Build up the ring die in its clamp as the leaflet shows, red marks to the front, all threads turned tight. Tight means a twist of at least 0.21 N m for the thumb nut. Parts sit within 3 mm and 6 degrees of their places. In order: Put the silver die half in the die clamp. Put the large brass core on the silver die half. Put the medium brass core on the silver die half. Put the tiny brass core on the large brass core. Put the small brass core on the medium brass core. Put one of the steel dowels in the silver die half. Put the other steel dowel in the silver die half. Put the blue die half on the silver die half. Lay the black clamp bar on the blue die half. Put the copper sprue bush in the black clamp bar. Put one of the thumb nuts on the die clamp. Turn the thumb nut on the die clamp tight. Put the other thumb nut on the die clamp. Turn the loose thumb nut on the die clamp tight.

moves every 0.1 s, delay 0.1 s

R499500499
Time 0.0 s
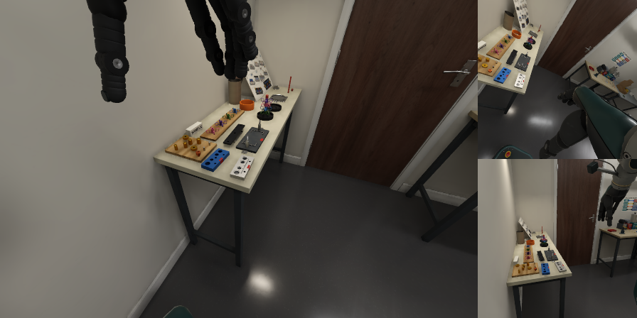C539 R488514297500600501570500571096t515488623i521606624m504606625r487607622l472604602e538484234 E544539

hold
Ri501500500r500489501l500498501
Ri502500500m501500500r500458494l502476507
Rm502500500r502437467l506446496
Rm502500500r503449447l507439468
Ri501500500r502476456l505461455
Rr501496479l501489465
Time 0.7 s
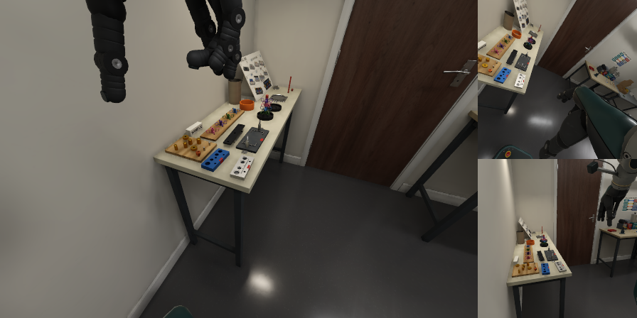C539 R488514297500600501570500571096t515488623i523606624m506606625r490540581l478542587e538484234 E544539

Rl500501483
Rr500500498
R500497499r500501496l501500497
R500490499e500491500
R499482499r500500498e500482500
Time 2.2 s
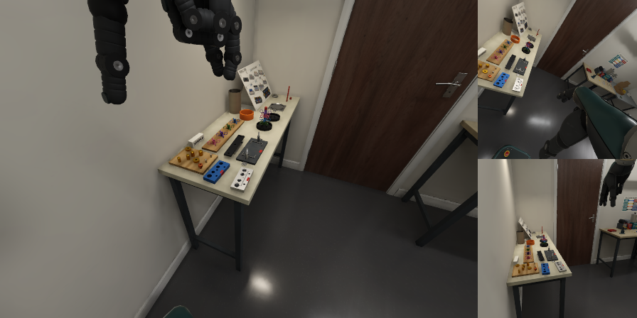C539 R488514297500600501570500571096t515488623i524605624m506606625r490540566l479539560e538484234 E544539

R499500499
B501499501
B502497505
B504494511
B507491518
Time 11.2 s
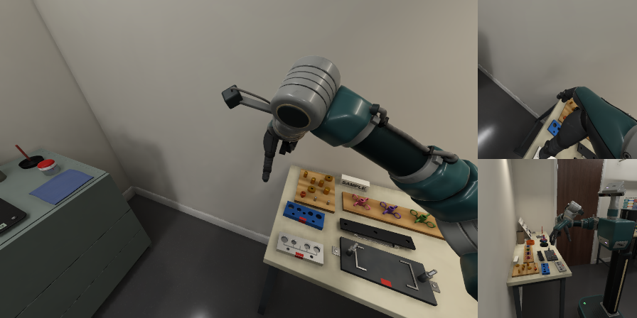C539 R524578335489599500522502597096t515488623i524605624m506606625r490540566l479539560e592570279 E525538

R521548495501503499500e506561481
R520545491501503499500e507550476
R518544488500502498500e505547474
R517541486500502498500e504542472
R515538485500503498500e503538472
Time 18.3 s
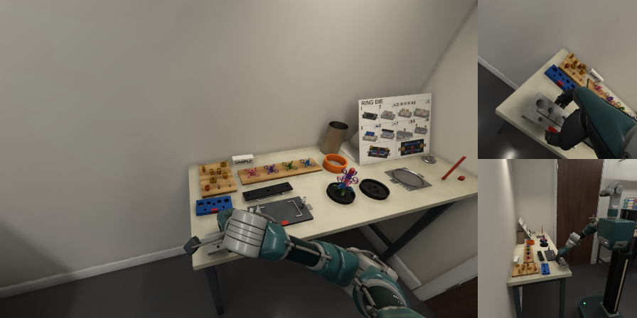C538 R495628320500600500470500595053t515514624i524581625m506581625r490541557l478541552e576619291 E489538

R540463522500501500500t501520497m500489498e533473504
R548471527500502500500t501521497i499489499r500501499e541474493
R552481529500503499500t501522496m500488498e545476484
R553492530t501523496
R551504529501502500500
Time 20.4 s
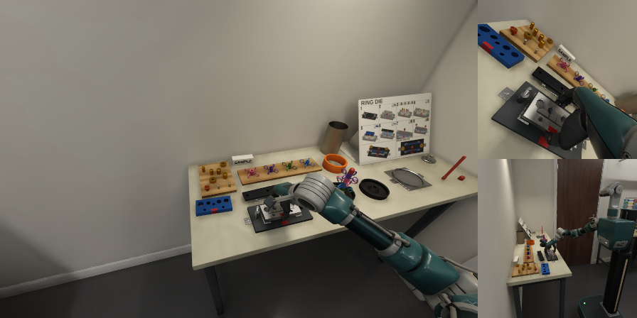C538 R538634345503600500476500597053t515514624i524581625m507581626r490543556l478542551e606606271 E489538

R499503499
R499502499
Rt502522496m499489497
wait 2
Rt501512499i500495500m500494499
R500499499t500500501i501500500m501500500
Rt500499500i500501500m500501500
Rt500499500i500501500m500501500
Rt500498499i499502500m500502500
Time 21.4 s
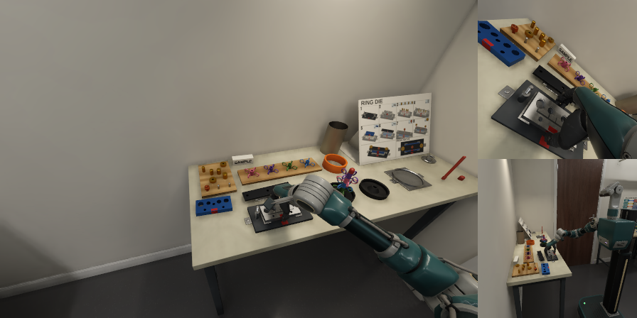C538 R538635345503600501476500597057t515511625i524583625m506583626r490543556l478542551e606606271 E489538

R499498499t500498500i500503500m500503500
R499493499t500494500i500506500m500506500r500499504l501498502
R499489499i500504500m500504500l500499503
R499489499t500497500i500502500m500502500r500497504l501498506
R499493499r500499505l500500504
R499495499r500499505l500500502
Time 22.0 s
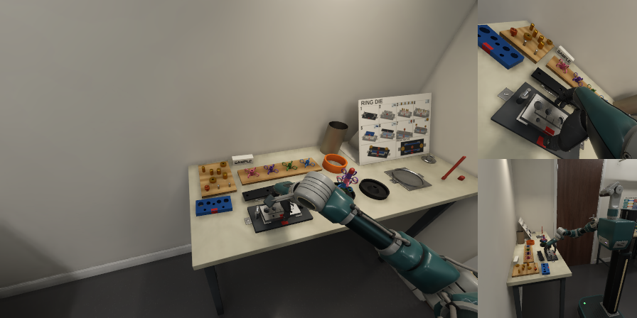C538 R538631345503600501476500597067t515506625i524588626m506588626r490540560l479540555e606605273 E489538

R499495499r500500504l500500502
hold
Rr500500502
Rl500500501
hold
hold
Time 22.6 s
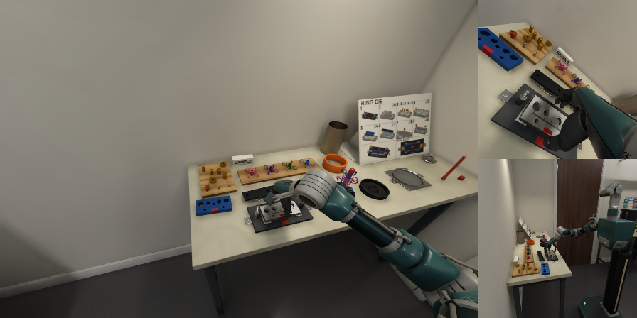C538 R538630345503600501476500597067t515506625i524588626m506588626r490540566l478540559e606604273 E489538

Rt500498500i499502500m500494499
Rt500493500i496508500m499478490
Rt500487500i494514500m499463472l501499501
Rt500485498i494514498m500464459
Rt500489498i495509498m501479461
hold
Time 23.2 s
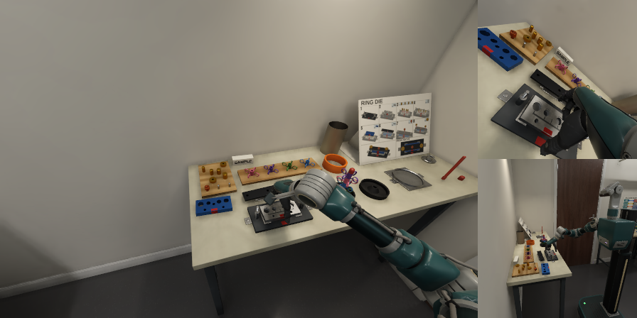C538 R538630345503600501476500597069t515490623i517604624m506545584r490540566l479539559e606604273 E489538

Rm500499491
Rm500499497
R499499499t500508502i500497501
R496497502t500514502i500492502
R491495505t500516501i500489501
R485493511t500512500i500488501
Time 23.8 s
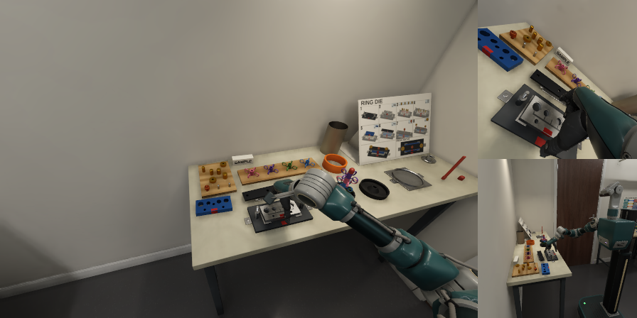C538 R537629346503600501476500597059t515498625i515600625m506543574r490540566l479539560e604605275 E489538

R479493517t500509500i500489500
R474494520t500511500i500488500
R472495521500500501500t500514500i500489500
R472496522i500489500
R472496522500500501500t500509500i500488500
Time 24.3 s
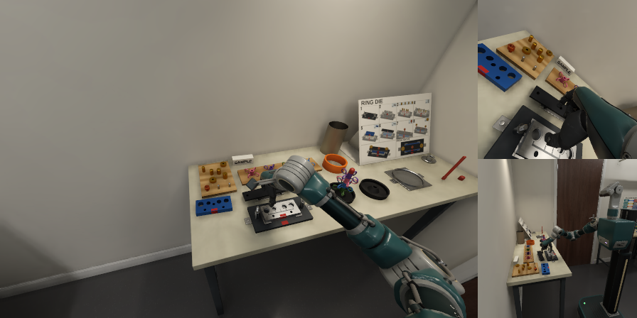C538 R525626356502600500476500597031t515516625i515581626m506543574r490540566l479539559e590610288 E489538

R471497522t500500499i500497500
R471498522t501511498i501487498m500500498r500500498l500500499
R472498522t500502500i499496500m500501500r500500499l500501500
R472498522500500501500t500502500i499497500r500501500l500500501
R472499522t500507499i500492499m500501500r500500499l500500499
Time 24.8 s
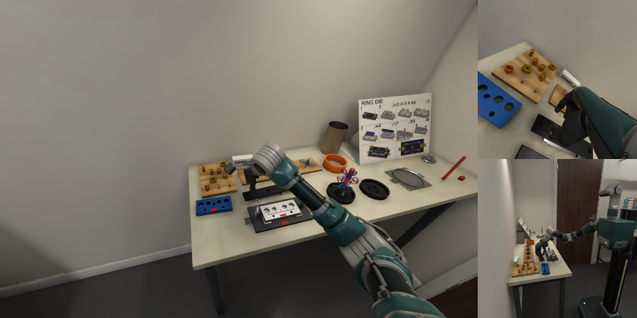C538 R510625369502600500476501597016t515525624i515569625m506543573r490540565l479539559e573610300 E489538

R472499522t500499500i500501500m500500501r500500501l500499500
R472499522501500501500i500501500
R471499522r500500501l500500501
R473500521
R475500519
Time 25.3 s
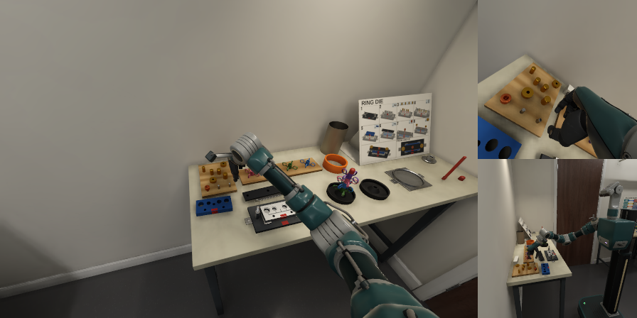C538 R495625382501600499476501597017t515524624i515569625m506544575r490540566l478539560e557607308 E489538

R481500514
R488500508
R495500503
hold
hold
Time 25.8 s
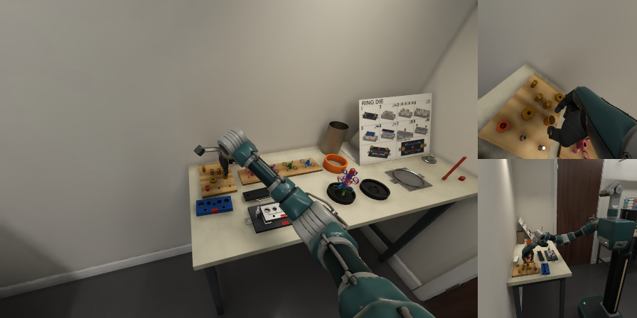C538 R488626388501600500476500597017t515524624i515569625m506544575r490540566l478539560e551605310 E489538

hold
R499503499t500502500i500498500
R500506500t501507499i501494499m500500497r500500498l501500498
R500509500t500502500i500499500m500500499r500500499l501500500
R500510500i500499500r500500501
R500509499t499502501i499498501m500500502r500500501l500500501
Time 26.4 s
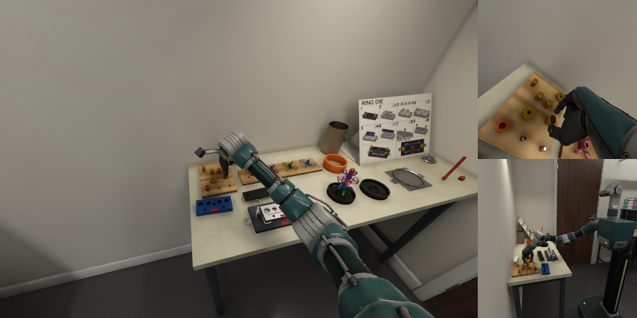C538 R488629388500600500476500597012t516528624i516566625m506544573r490540565l479539559e552606309 E489538

R499506499m500500501
Rt500504500i500495500
Rt500501499i500497499
Rt501506498i501493498m500500499r500500499l500500499
Rt501508498i501491498m500500497r500500497l501500497
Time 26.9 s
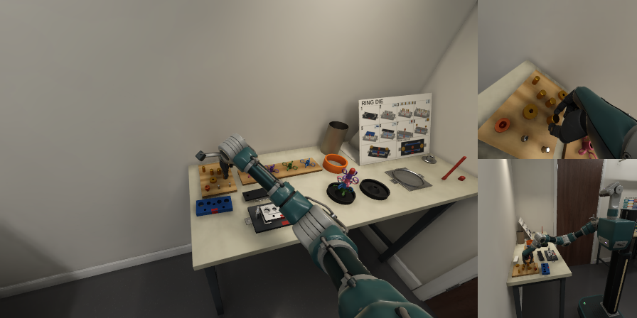C538 R488631388500600500476500597008t515530624i515563625m506543574r490540566l479539560e551607309 E489538

Ri501492498
Rm500500497r500500497
R500496499m500500497r500500497l500500497
R501493498m500500497r500500497
R504489494m500500497r500500497
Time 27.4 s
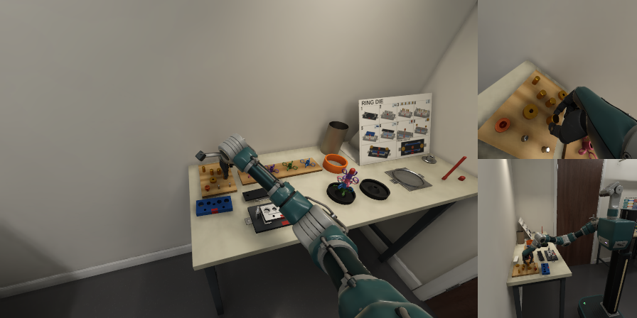C538 R489630388500600500476500597007t515531624i515561625m506544570r490540562l479539556e552607309 E489538

R509487487m500500497r500500497l501501498
R520484476e526502494
R530483465m500500497r500501498l500501498
R537485457
R539491453
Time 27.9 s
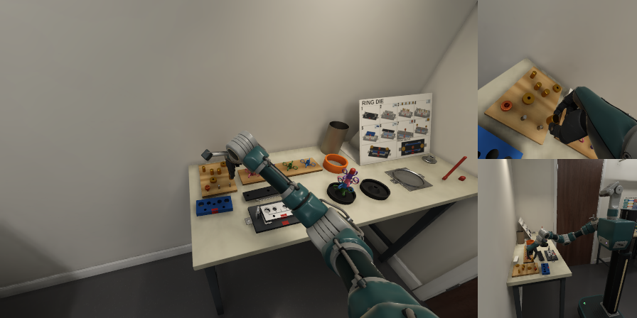C538 R499623376500600501476499597007t515531624i515561625m506544565r491540558l479540552e567609304 E489538

R541496451m500501498r499501499l500501499
R541499451
R539503453
R536506457r500502499e546495463
R527508467e537493469
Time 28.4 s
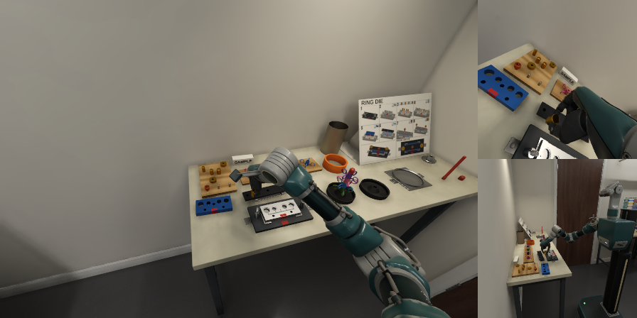C538 R520622351500600501476499597007t515531624i515561625m506545563r490541557l478541551e591611286 E489538

R517509479
R507508490
R502504497
R500502499
hold
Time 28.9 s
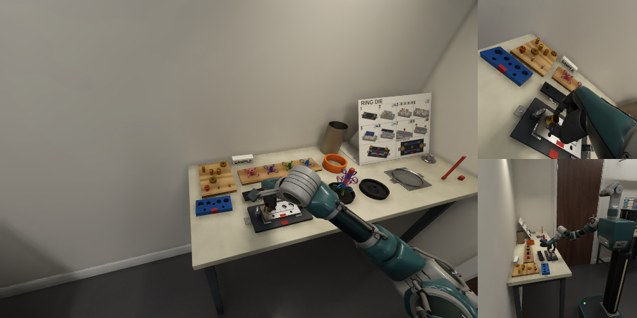C538 R527626344500600500476500597007t515531624i515561625m506545563r490543556l478541551e598610280 E489538

hold
hold
R499499500
R499500501
R498501501501500500500
R498502501
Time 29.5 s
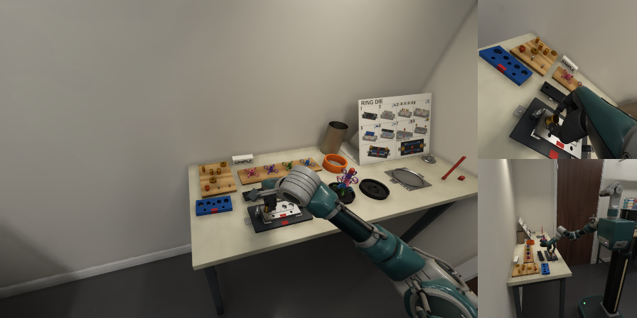C538 R526627344500600500476500597007t515531624i515561625m506545563r490543556l478541551e597610280 E489538

R499504500
R499505499
R499506499
R499506499
R500505499
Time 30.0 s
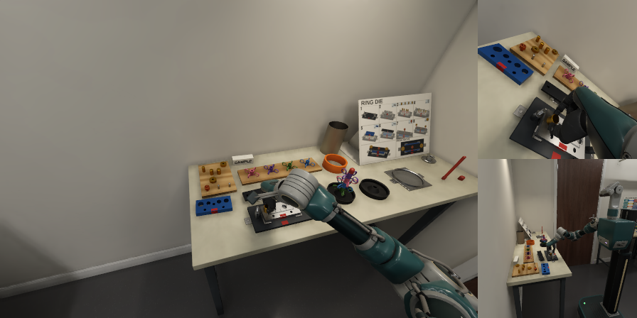C538 R526630345500600500476500597007t515531624i515561625m506545563r490543556l478541551e598611279 E489538

R500503499
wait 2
R499499499t500506499i501495499
R499498499t500502500i500498500
Rt500499500i500501500
R499498499
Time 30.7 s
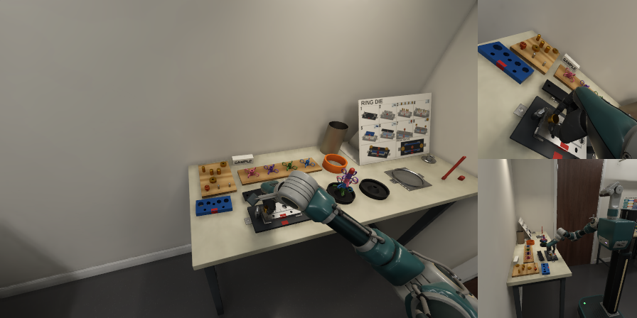C538 R526631345500600500476500597008t515530624i515562626m506545563r490543556l478541551e598611278 E489538

R499494499t500498500i500502500
R498489500t500498500i500502500
R495488504t500496500i499504500
R489490510t500497500i499505500m500498503r500499502l500500502
R479490520i500504500m500497505r500497504l500499503
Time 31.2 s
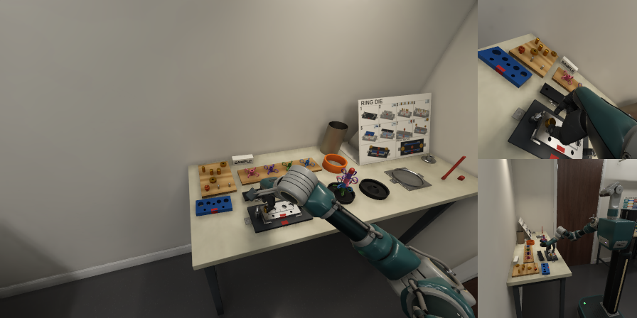C538 R524626347500600500476500597014t515526624i515566626m507544564r490543557l478541552e594611282 E489538

R470489530m500499507r500498506l501497504
R464491538t500499500r500499503l501499505
R461494541m500500504r500500502l500499504
R459497542m500500502r500500502
R459499542m500500502l500500502
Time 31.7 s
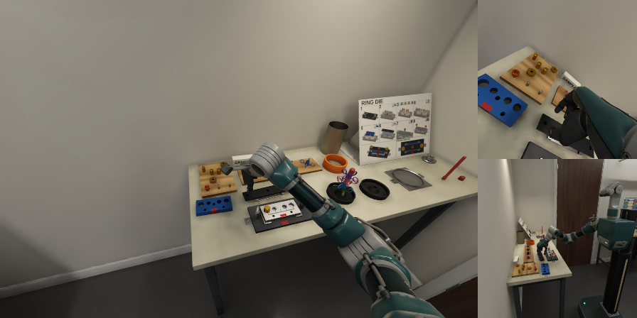C538 R506622367500600500476500597016t515525624i515569626m507542571r490540563l478539558e572610300 E489538

R459500542500500501500m500500502r500500502
R459501542m500500502r500500502
R461504540m500501502r500500502
R466506536
R475506526
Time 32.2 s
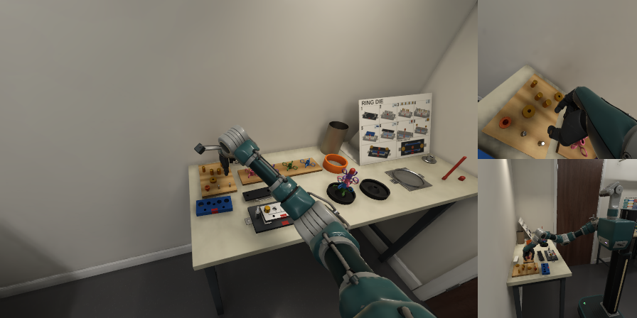C538 R485624390500600499476501597016t515525624i515569626m507543574r490540565l479539559e548603311 E489538

R484505516
R493502507
R498500501501500500500
hold
hold
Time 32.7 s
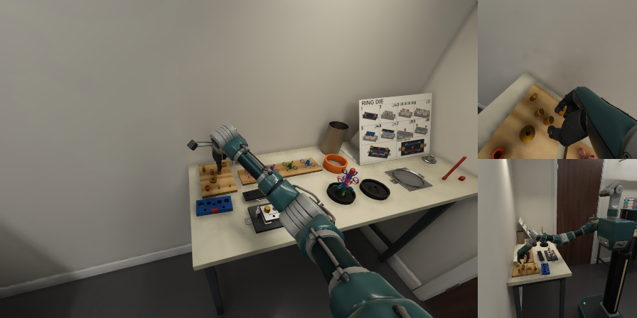C538 R481625394500600500476500597016t515525624i515569626m507543574r490540566l479539559e543601313 E489538

R500504499t501501500i500499500
R500507500
R500510500t500501500
R499511500t500502500i500497500
R500509500t500504500i500494500
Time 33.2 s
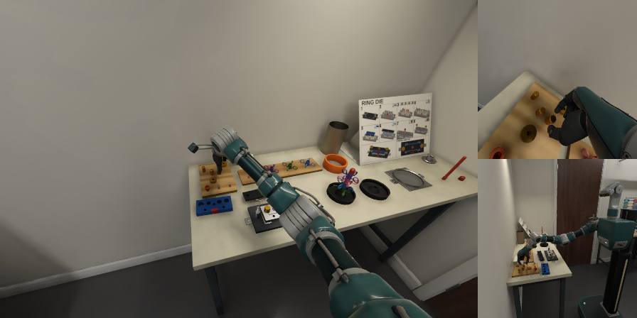C538 R481629395500600500476500597014t515526624i515568626m507543574r490540566l479539559e543602312 E489538

R500505499t500504500
R500502499t500504500i500494500
Rt500504500
Rt500504500
Rt500501500i501496499
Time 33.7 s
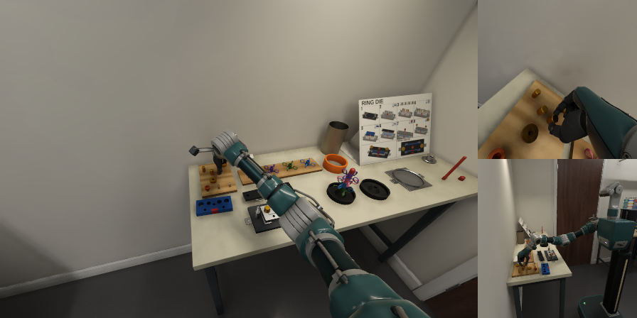C538 R482631395500600500476500597007t515531625i515561626m507543574r490540566l479539559e543603312 E489538

Rt500505498i501492497m500500498r500500498l500500499
R499499499t500506498i501491497m500500497r500500497l501500497
R499497499t500508498i501491498m500500497
R500493498t501509498m500500497r500500497
R506492494m500500497r500500497l500500498
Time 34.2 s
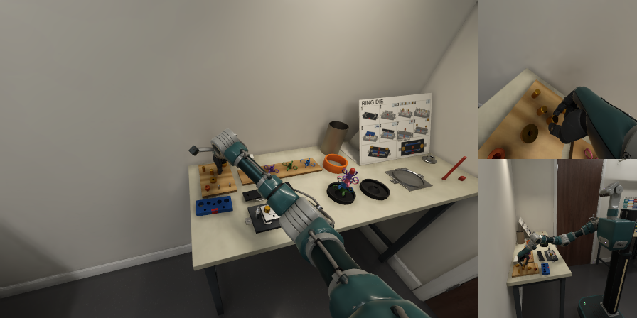C538 R482630395500600500476500597006t515531624i516559626m507544571r490540562l479539556e543603312 E489538

R514493489t501508498m500500497l500500498
R527492481t501506499i501493498m500500497r500500497l500501498e530507494
R537491474t501505499i501494498m500500497r500501498l500501498e541509490
R545491469i501495498e547510484
R548493467t501504499i501497499m499500500r500501500l500501500e549509480
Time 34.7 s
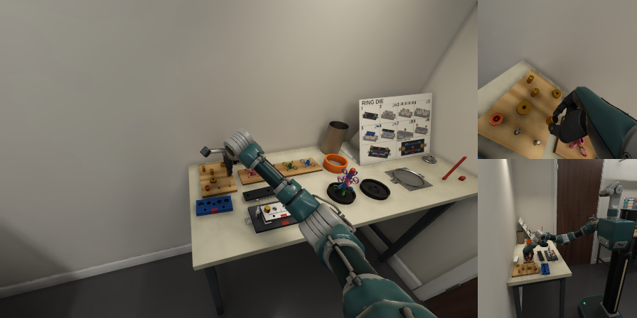C538 R497626384500600500476500597006t515530625i516559626m507544566r490541559l479540553e561607307 E489538

R549494466i500497499m500500502r500500502l500500502
R550495466t500506499i500495499
R550495466t500507498r499500501l500500501
R550496465i501493498m500500499r499501499l500500499
R550497465t501505499
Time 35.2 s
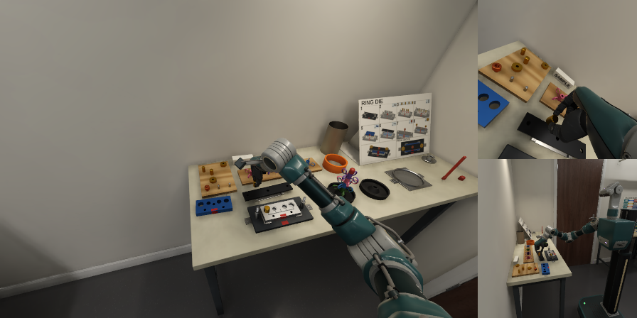C538 R524623366500600500476499597006t515531624i515560626m507544568r490541560l478540555e587609292 E489538

R549498466t501504499i501494498l501500500
R546500468i501495499m500500501r500500501
R542503471
R530505479
R518505487
